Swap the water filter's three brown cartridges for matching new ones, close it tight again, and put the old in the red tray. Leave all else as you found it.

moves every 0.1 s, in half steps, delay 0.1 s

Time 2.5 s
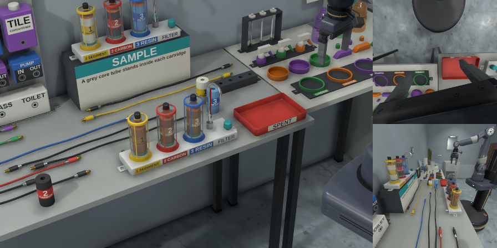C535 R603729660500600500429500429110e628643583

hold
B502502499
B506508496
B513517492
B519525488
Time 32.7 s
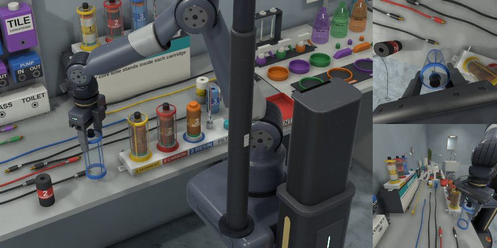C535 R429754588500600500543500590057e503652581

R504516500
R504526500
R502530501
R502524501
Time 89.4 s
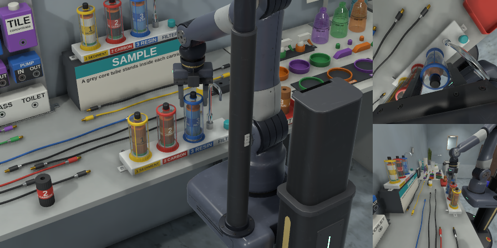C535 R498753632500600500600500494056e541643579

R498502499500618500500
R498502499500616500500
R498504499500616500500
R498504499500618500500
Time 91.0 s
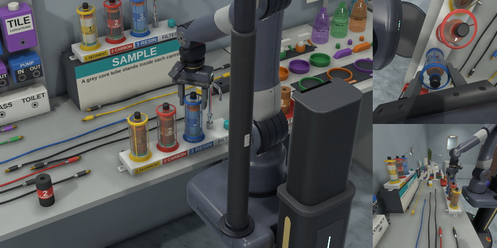C535 R498753632500600500410500544056e541643579

R501502503500616500500
R501502503500618500500
R502502504500618500500
R503502502500616500500
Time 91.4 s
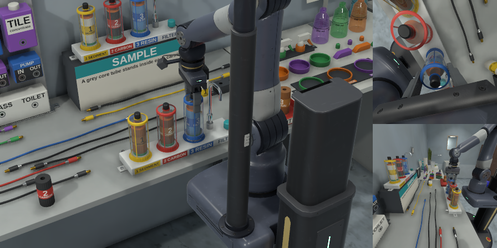C535 R498753632500600500477500597056e541643580

R502502501500614500500
R502502501500598500500
R502504501500576500511
R502504501500544500500
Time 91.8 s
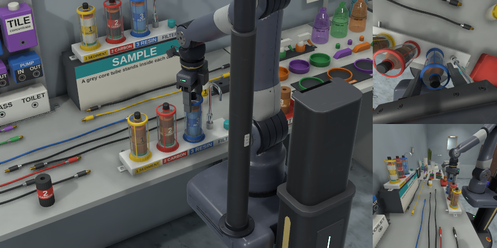C535 R498753632500600500551500586056e541643580

hold
hold
R501498498502496501500
R501498498502472501500
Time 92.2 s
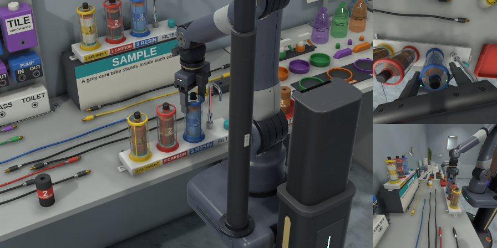C535 R498754632500600500562500579067e540643580

R502498501500444500500
R502500501498416499500
R500500500500398500500
R500500500500390500500
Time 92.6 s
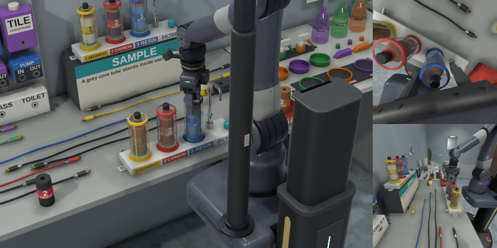C535 R498754632500600500517500599067e541643580

R502500501500390500500
R502500501500390500500
R500498500500388500500
R500498500500388500500
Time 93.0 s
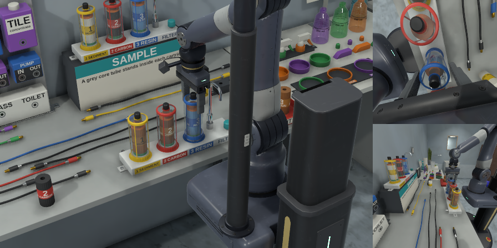C535 R498754632500600500437500578067e541643580

R502500501500390500500
R502500501500388500500
R500500500500388500500
R500500500500390500500
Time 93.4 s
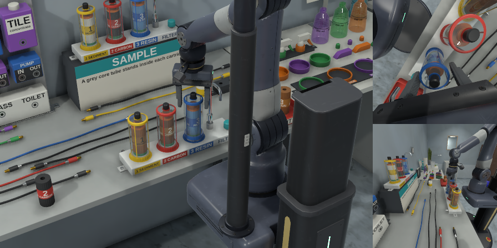C535 R498754632500600500400500504067e541643580

R502500501500388500500
R502500501501388498500
R501500498501390498500
R501500498498388499500
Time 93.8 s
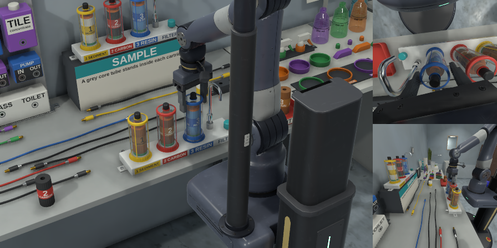C535 R498754632500600501431500428067e541643580

R502498501498388499500
R502500501500388500500
R500500500500392500500
R500500500500408500500
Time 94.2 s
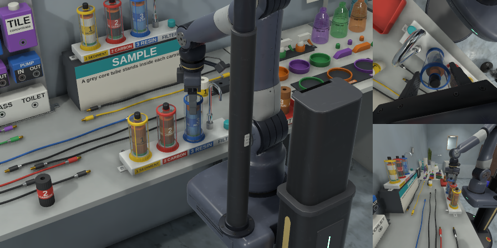C535 R498754632500600500508500400067e541643580

R502498501500428500460
R502498501500460500460
R500500500500488500460
R500500500500498500460
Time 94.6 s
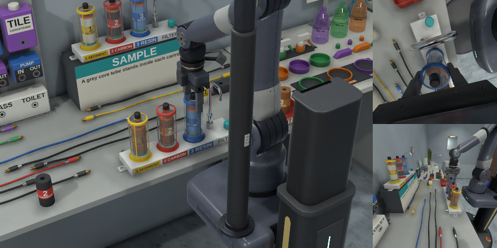C535 R498754632500600500549500413057e541643580

R499500502500500500490
R499500502500500500490
R501500503500500500490
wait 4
R499500502500530500500
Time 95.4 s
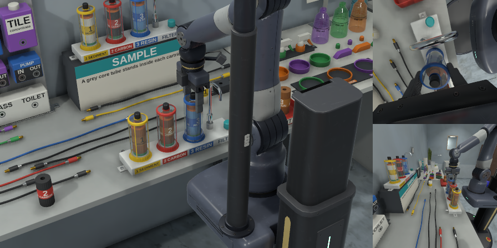C535 R498754632500600500550500413056e541643580

R499500502502560501500
R499500502502586501500
R501500503502604501500
R501500503502612501500
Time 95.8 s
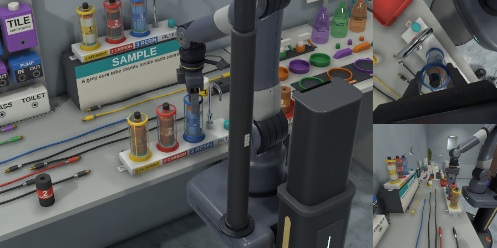C535 R498754632500600500503500400056e541643580

R499500502502612501500
R499500502502612501500
R499500502502612501500
R500500500502614501500
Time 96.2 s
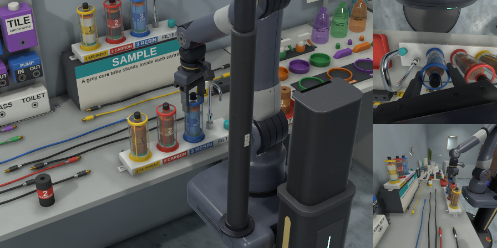C535 R498754632500600500427500432056e541643580

R500500500502614501500
R499500502500612500500
R499500502500612500500
R500500500501612498500
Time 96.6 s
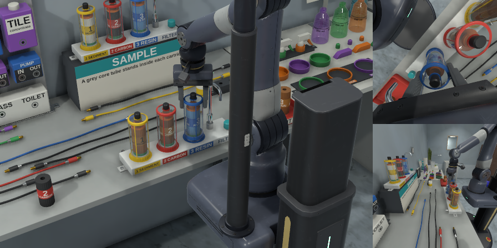C535 R498754632500600499401500511056e541643580

R500500500501610498500
R500500500500612500500
R499500502500612500500
R499500502500612500500
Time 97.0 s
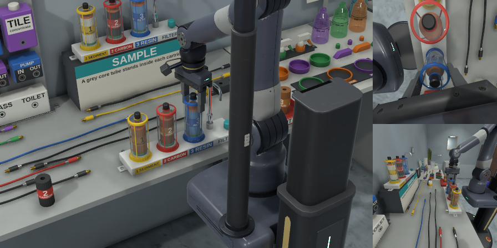C535 R498754632500600500442500581056e541643580

R499500502500612500500
R499500502500612500500
R499500502500608500500
R499500502500594500500
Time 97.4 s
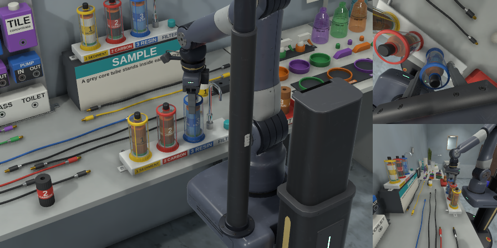C535 R498754632500600500522500598056e541643580

R499500502500572500511
R499500502500540500500
R500500500500514500500
hold
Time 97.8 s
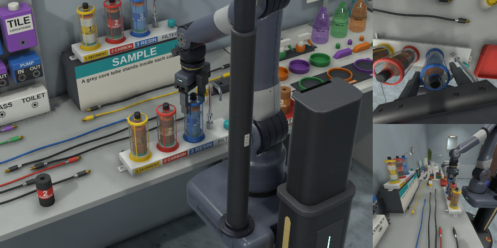C535 R498754632500600500562500579067e540643580

R502500501500494500500
R502500501500472500500
R502500501500444500500
R501500498500416500500
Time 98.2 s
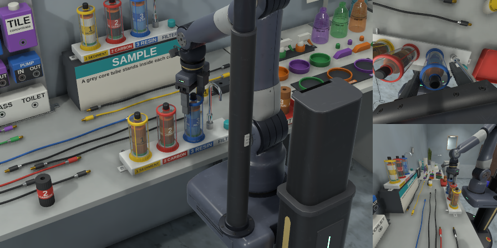C535 R498754632500600500550500587067e540643580

R501500498500396500500
R500500500500390500500
R502500501500390500500
R502500501500388500500
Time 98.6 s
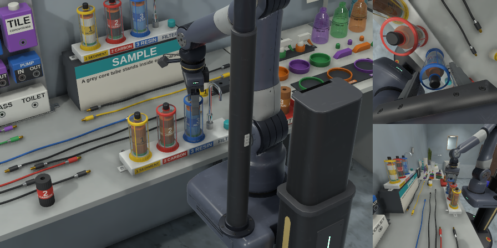C535 R498754632500600500475500597067e540643580

R502498501500388500500
R500498500500390500500
R500500500500390500500
R500500500501388498500
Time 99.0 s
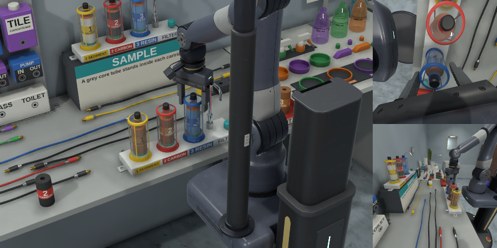C535 R498754632500600500411500545067e541643580

R502500501501390498500
R502500501498390499500
R502500501498388499500
R500500500500388500500
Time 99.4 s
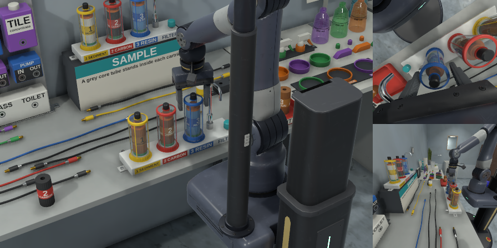C535 R498754632500600500407500463067e540643580

R501498498500388500500
R503498499500390500500
R502500501500388500500
R500500500500388500500
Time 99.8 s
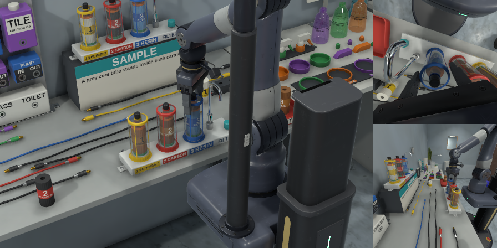C535 R498754632500600500466500406067e541643580

R500500500500392500500
R502500501500408500500
R502500501500430500460
R500500500500460500460
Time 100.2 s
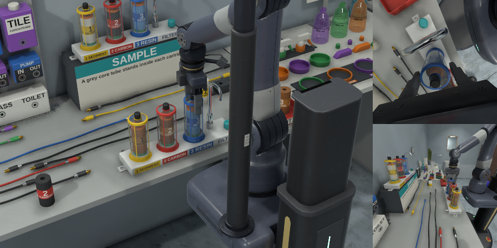C535 R498754632500600500539500408067e541643580

R500500500500486500460
R501500503500498500490
R501500503500506500490
R501500503500530500490
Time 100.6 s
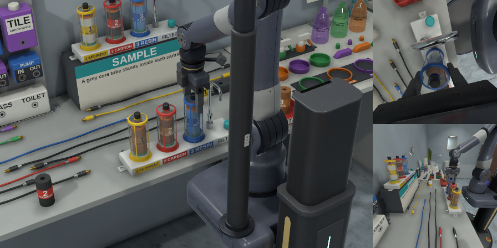C535 R498754632500600500550500413057e540643580

R501500503500558500500
R500500500500584500500
R500500500500604500500
R502500501500612500500
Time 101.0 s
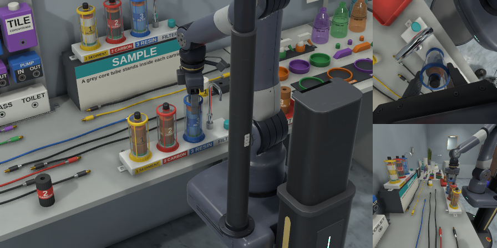C535 R498754632500600500503500400057e540643580

R502500501500612500500
R500500500500612500500
R500500500500610500500
R500500500500612500500
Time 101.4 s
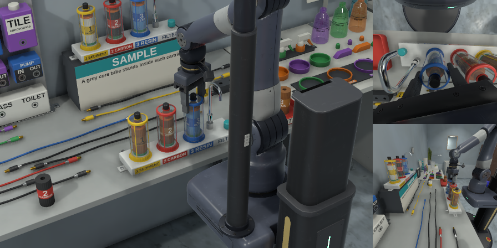C535 R498754632500600500426500432057e540643580

R500500500500612500500
R500500500500612500500
R500500500500612500500
R500500500500610500500
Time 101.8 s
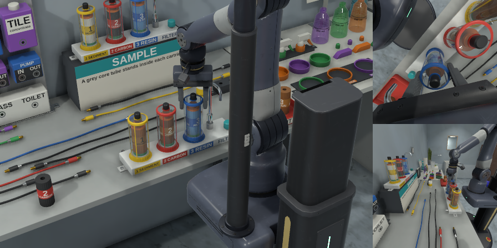C535 R498754632500600500401500510057e540643580

R500500500500612500500
R499500502500612500500
R499500502500612500500
R499500502500612500500
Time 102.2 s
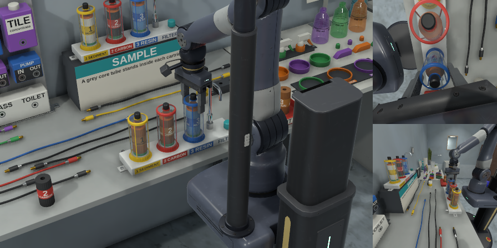C535 R498755632500600500442500581057e540643580

R499500502500612500500
R499500502500610500500
R499500502500610500500
R499500502500594500500
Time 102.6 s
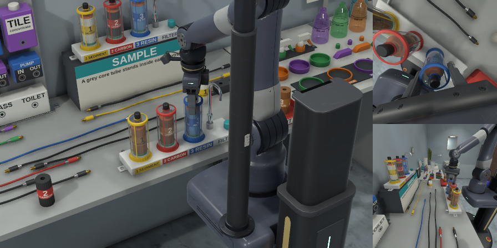C535 R498755632500600500522500598057e540643580

R499500502500572500500
R499500502500540500500
hold
R499498502500502500500
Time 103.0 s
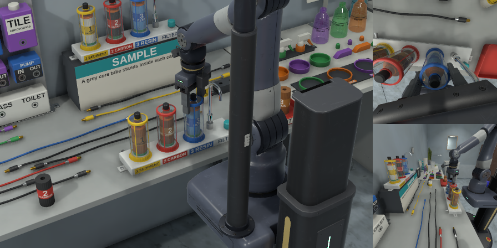C535 R498755632500600500562500579057e540643580

hold
hold
R499498502500498500510
hold
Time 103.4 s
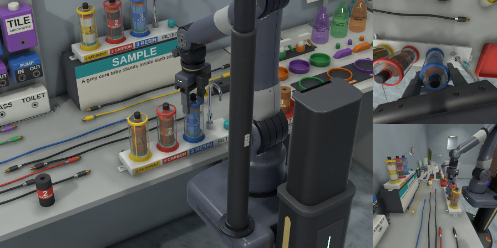C535 R498755632500600500562500578057e540643580

hold
hold
R502500501500496500500
R502500501500472500500
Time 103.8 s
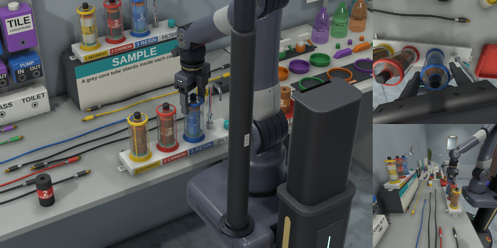C535 R498755632500600500562500579067e540643580

R502500501500444500500
R501500498500418500500
R501500498500402500500
R500500500500394500500
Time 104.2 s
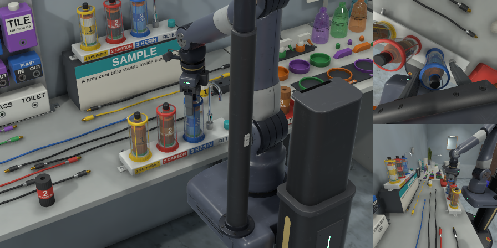C535 R498755632500600500518500598067e540643580

R502500501500392500500
R502500501500392500500
R502498501500392500500
R500498500500392500500
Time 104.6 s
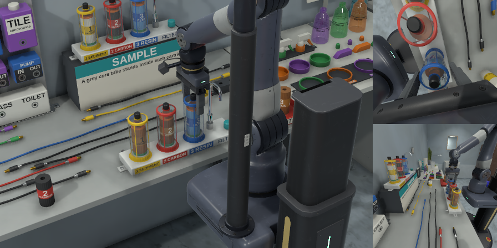C535 R498755632500600500440500580067e540643580

R500500500500392500500
R502500501500392500500
R503500499500390500500
R501500498500392500500
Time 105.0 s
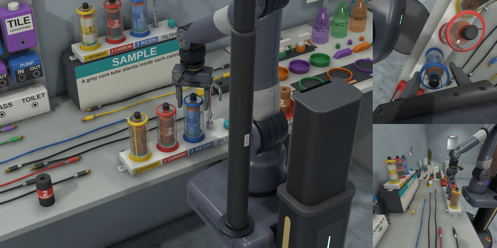C535 R498755632500600500401500511067e540643580

R500500500500392500500
R502500501498392499500
R502500501498392499500
R500500500500392500500
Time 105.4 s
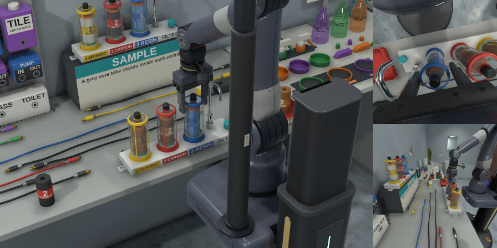C535 R498755632500600500425500434067e540643580

R500498500502392501500
R502498501500392500500
R502500501500392500500
R500500500500392500500
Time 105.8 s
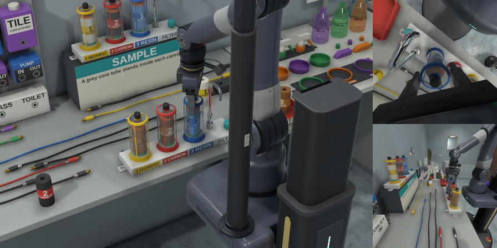C535 R498755632500600500497500400067e540643580

R501500498500392500500
R500500500500390500500
R502500501500396500500
R502498501500410500500
